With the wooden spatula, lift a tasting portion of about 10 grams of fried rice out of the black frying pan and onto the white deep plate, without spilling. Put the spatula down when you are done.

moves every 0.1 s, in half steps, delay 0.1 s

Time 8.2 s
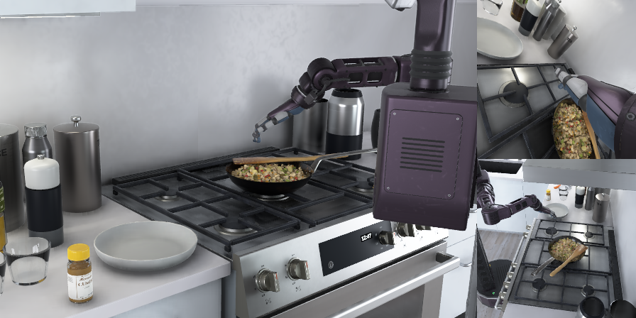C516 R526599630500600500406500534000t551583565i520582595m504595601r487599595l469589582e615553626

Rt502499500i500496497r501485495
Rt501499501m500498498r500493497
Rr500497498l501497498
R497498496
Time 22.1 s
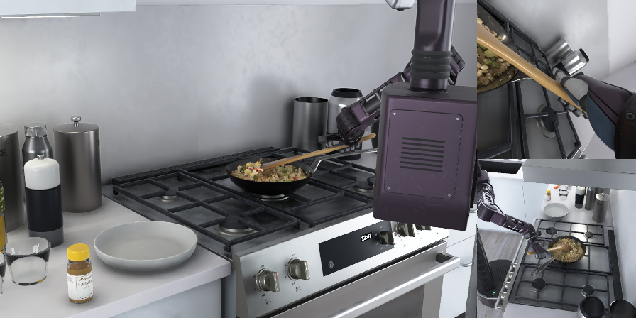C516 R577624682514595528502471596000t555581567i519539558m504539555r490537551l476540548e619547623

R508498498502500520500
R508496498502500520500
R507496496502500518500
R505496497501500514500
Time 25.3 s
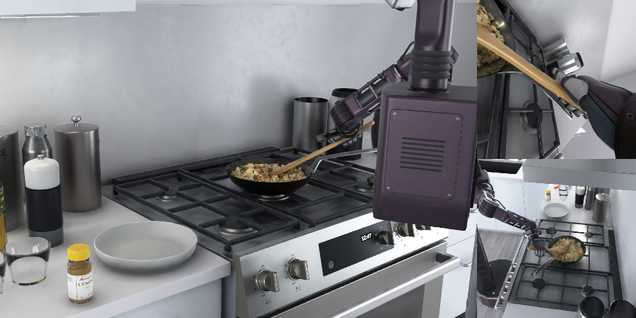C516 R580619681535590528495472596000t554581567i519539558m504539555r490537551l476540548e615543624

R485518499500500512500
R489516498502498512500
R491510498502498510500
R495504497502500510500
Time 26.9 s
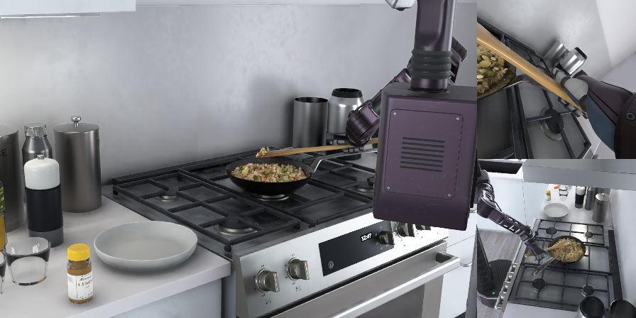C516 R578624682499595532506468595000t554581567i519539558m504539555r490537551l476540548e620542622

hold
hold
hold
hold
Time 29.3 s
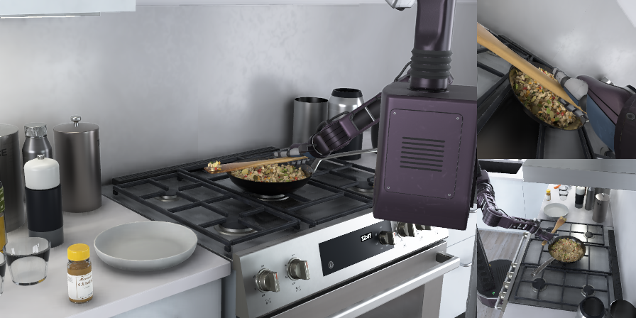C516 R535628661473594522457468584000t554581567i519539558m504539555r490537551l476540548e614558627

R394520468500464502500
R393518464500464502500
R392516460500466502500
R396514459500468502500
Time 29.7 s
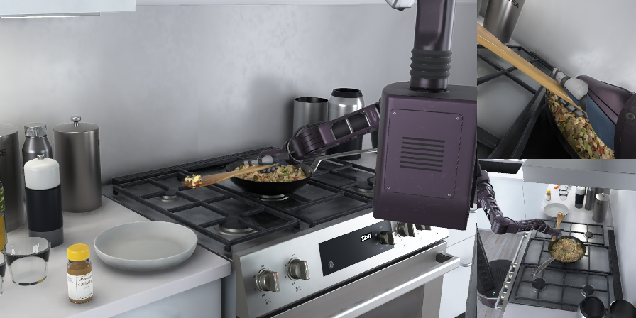C516 R514632655469594514437468571000t554581567i519539558m504539555r490537551l476540548e606574629

R399514455502470500500
R407512453504474499500
R416508456504478499500
R431504461504482497500
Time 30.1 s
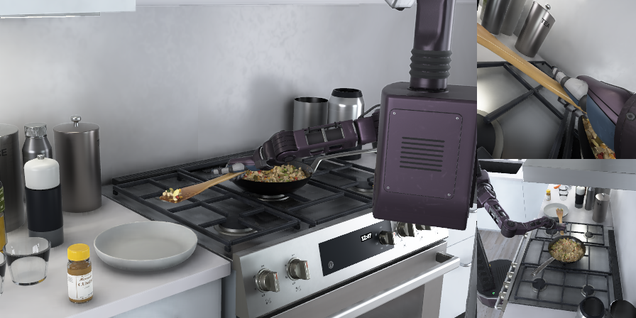C516 R494635646467594509424468556000t554581567i519539558m504539555r490537551l476540548e593587628

R444502464504486497500
R460502471504490497500
R471500477504492499500
R482498483
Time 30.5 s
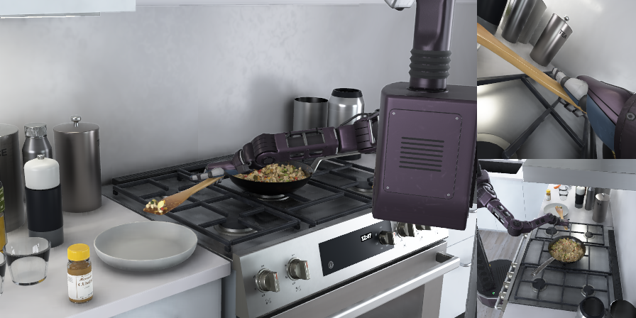C516 R482636640468594508418468547000t554581567i519539558m504539555r490537551l476540548e582592626

R487498488
R495498493
hold
R502498498500498500500
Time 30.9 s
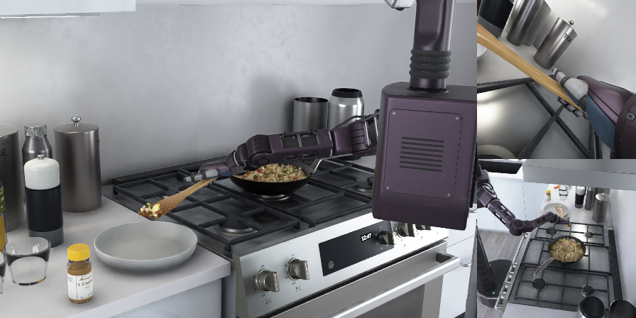C516 R479636638468594508417468545000t554581567i519539558m504539555r490537551l476540548e579593625

hold
hold
hold
hold
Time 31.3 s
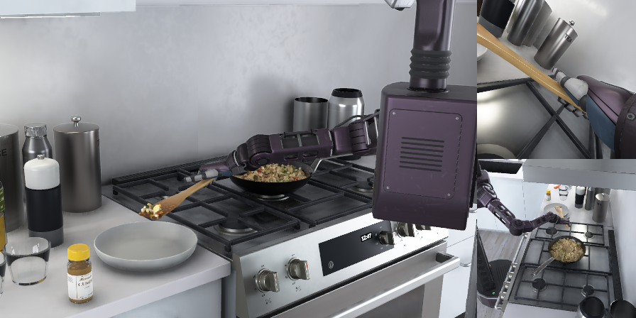C516 R479636638468594508416468544000t554581567i519539558m504539555r490537551l476540548e580593625

hold
R500494498504500499500
R498488498509500496500
R496478499515500495500
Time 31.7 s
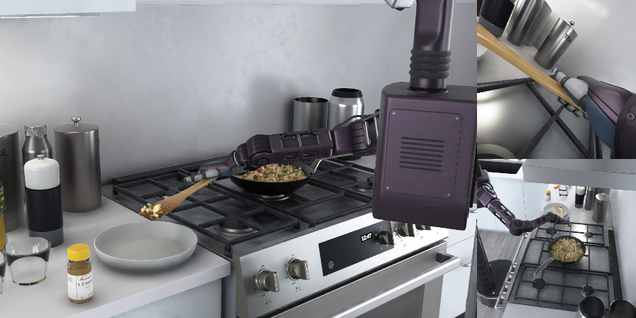C516 R479636638468594509416468544000t554581567i519539558m504539555r490537551l476540548e580593625

R493470497523500493500
R491462496529498490500
R488458492534498487500
R485452489536496489500
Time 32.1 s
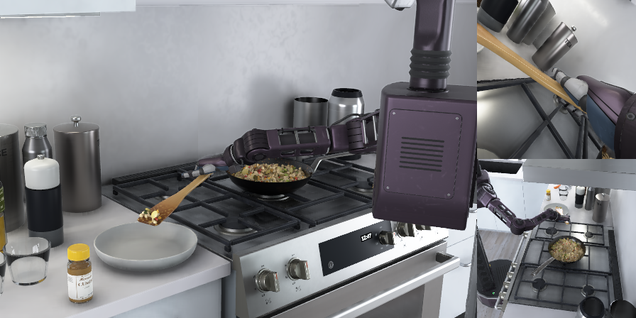C516 R478631638473594522414466539000t554581567i519539558m504539555r490537551l476540548e577592625

R482450483537494491500
R478446480537492493500
R475444478536490495500
R473442475536486499500
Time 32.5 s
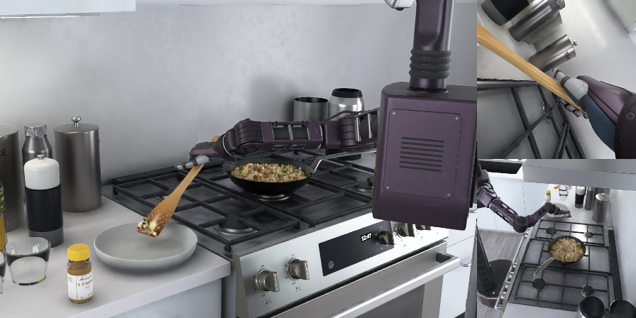C516 R474621637478587544411464527000t554581567i519539558m504539555r490537551l476540548e571591625

R472440471535484501500e475484499
R473442467535484501500
R474442462535484501500
R475444458535484501500
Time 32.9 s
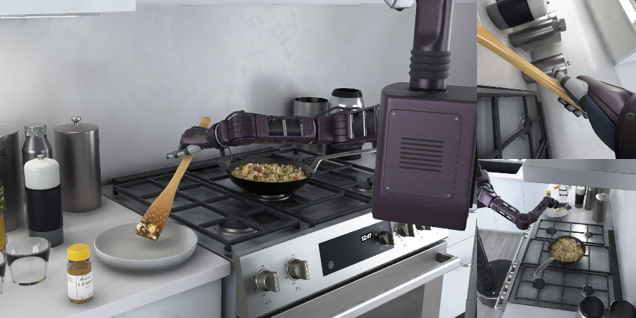C516 R469609633473574562409460508000t554581567i519539558m504539555r490537551l476540548e566588624

R477446456535482501500
R478450453533482500500
R481452455531484500500
R486454462527486501500
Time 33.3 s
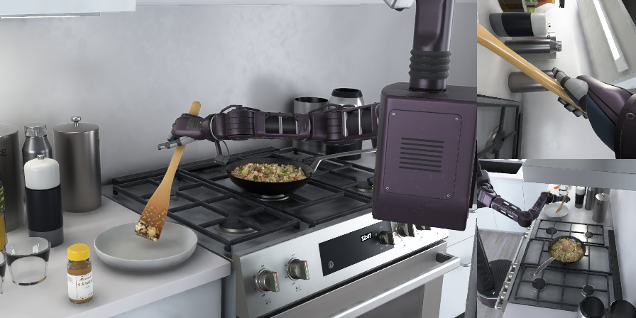C516 R463598625465557574409461488000t554581567i519539558m504539555r490537551l476540548e561587623

R493456473523488502500
R497458486516490501500
R501460494510492500500
R502462500506494501500e506476509
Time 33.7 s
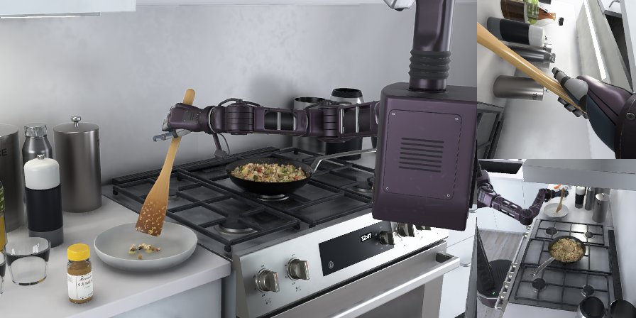C516 R461589620459545579411464474000t554581567i519539558m504539555r490537551l476540548e559584622

R502466502504494501500
R502474502504496501500
R502484500
hold
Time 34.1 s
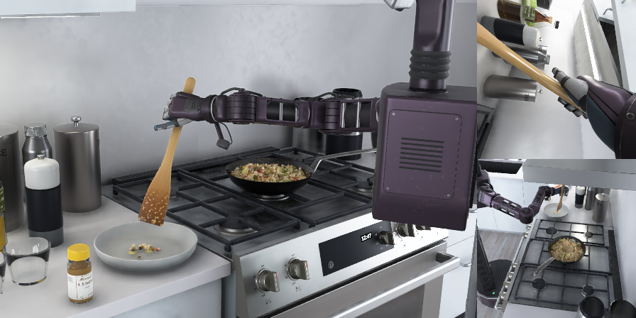C516 R461583620455541579412464469000t554581567i519539558m504539555r490537551l476540548e560580624

R502496498
hold
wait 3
R503500495
hold
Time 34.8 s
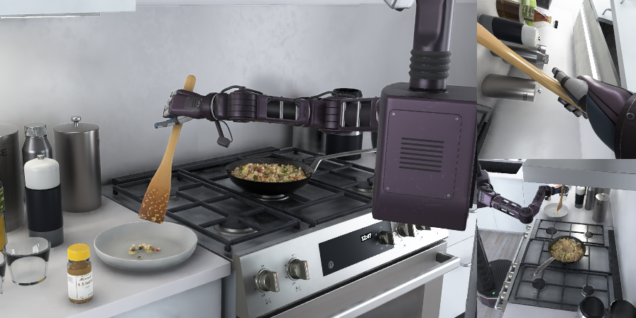C516 R461582621455541579412464469000t554581567i519539558m504539555r490537551l476540548e560580624

R504498497
hold
hold
hold
R507500505498502500500
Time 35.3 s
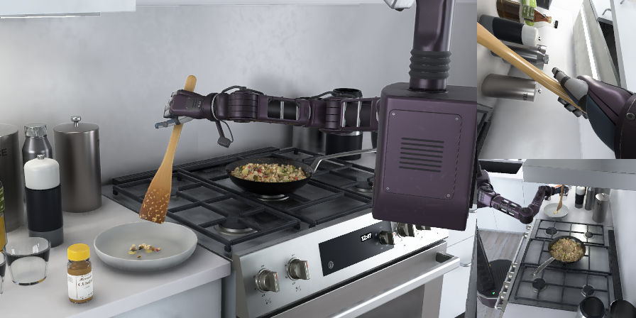C516 R461582621455541579412464469000t554581567i519539558m504539555r490537551l476540548e560580624

R515502513494506499500
R531506531486512501500
R543510544478516500500
R554514557474520501500
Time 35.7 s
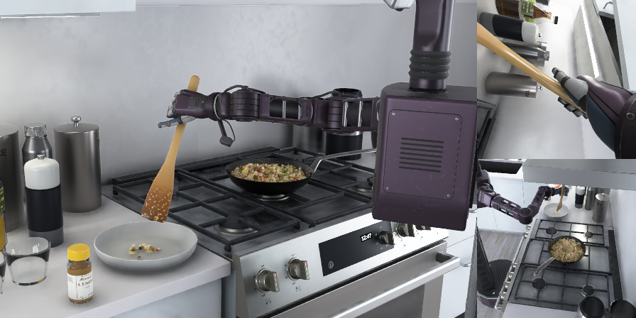C516 R464583624458545579411463474000t554581567i519539558m504539555r490537551l476540548e563580625

R563520561470524502500
R567522560468526502500
R570526555467528500500
R572526553467528500500e558482513
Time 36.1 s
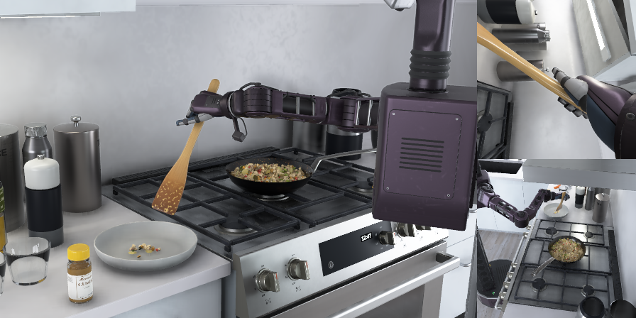C516 R476587636469560574409459496000t554581567i519539558m504539555r490537551l476540548e573579628

R573526549467526500500
R580524545470526502500
R590520543472528502500
R600512541476530501500
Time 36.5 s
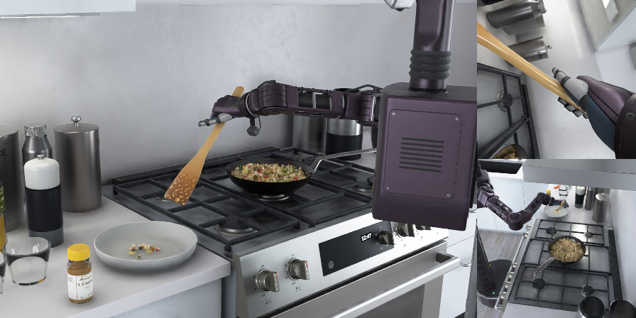C516 R492593646481575564411460521000t554581567i519539558m504539555r490537551l476540548e586576630

R608504542479532498500
R612500539481532498500
R613498537484532499500
R615496532484532499500
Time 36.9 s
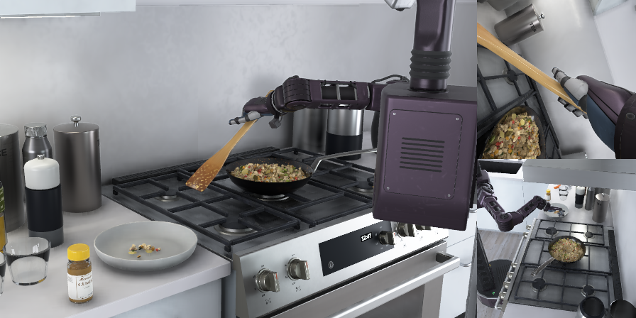C516 R513596654494584554418464545000t554581567i519539558m504539555r490537551l476540548e602569630

R612496529484532499500
R611494527483532497500
R609494525485530497500e571452466
R611494525487530498500e569456460
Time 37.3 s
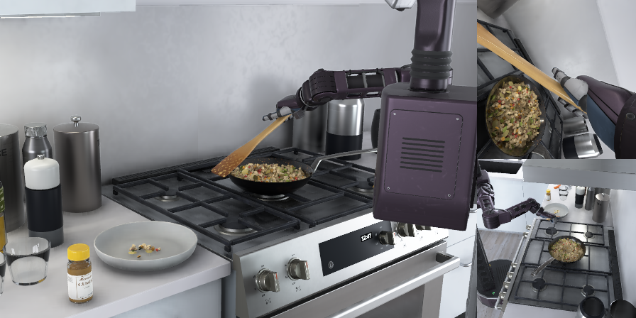C516 R536595660505589545431471566000t554581567i519539558m504539555r490537551l476540548e618558625

R611496525491530498500e565464458
R611496525497530496500e558462456
R611496525499532494500e553466457
R606496522501530494500
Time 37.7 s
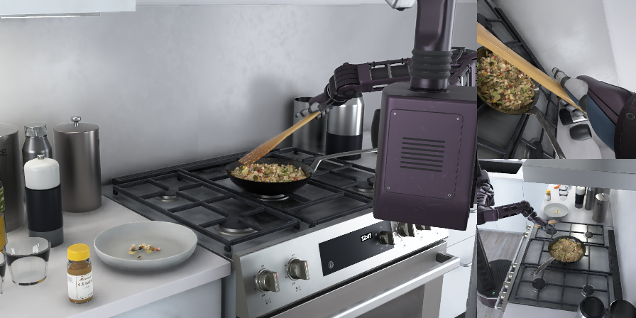C516 R559595665514592537445476580000t554581567i519539558m504539555r490537551l476540548e632549617

R604496522501530494500
R600498523501530494500
R598498521501530496500
R592500520501528496500
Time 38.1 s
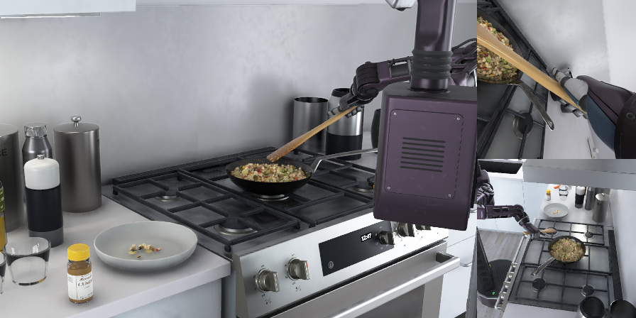C516 R581594669525591533462478590000t554581567i519539558m504539555r490537551l476540548e640544608

R583504516501526496500
R564514514501520496500
R545524509501516496500
R521534504
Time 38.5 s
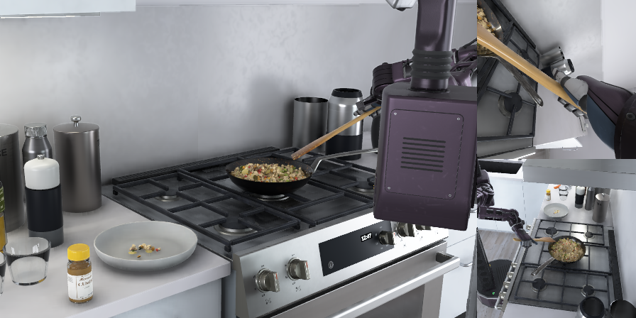C516 R599596673533590529478478595000t554581567i519539558m504539555r490537551l476540548e644541603

R506538501
R500532500
R498522498
hold
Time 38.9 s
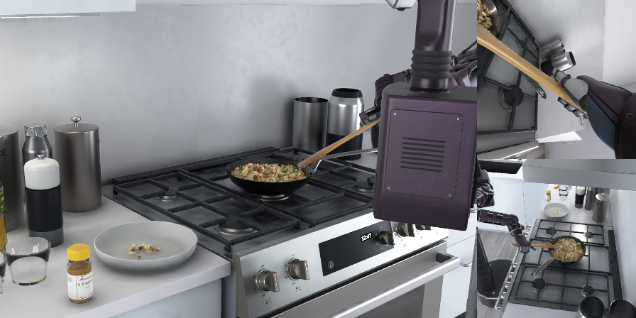C516 R602603674535590528481478596000t554581567i519539558m504539555r490537551l476540548e644543604

hold
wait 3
R496498499
R494498499
hold
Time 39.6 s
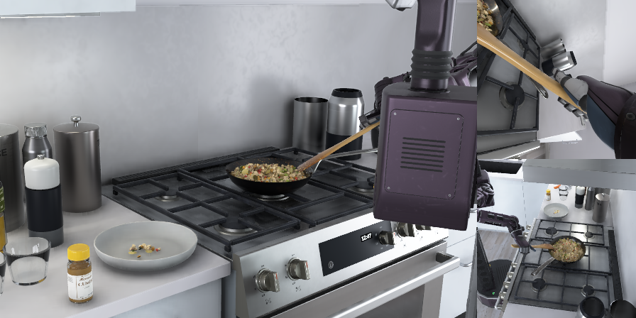C516 R602604674535590528481478596000t554581567i519539558m504539555r490537551l476540548e644543605

R496500499
hold
hold
R493502497
R485506499
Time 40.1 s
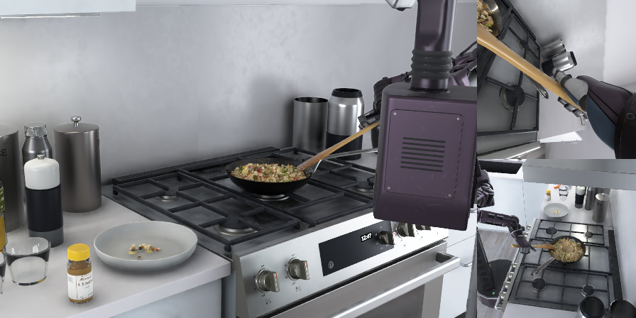C516 R601604674535590528481478596000t554581567i519539558m504539555r490537551l476540548e644544605

R475512499
R469516498
R467520496
R467520496
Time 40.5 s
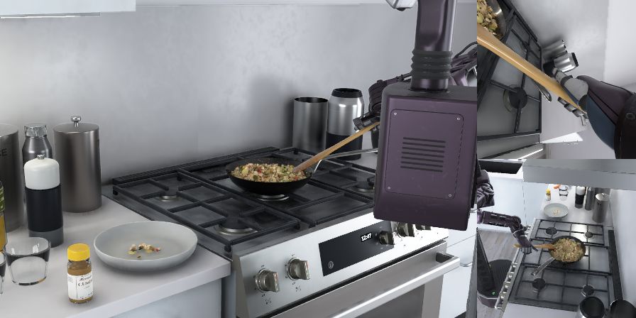C516 R598606674535590528481478596000t554581567i519539558m504539555r490537551l476540548e641545608

R469520498
R469520498500500502500
R471518498
R471518496
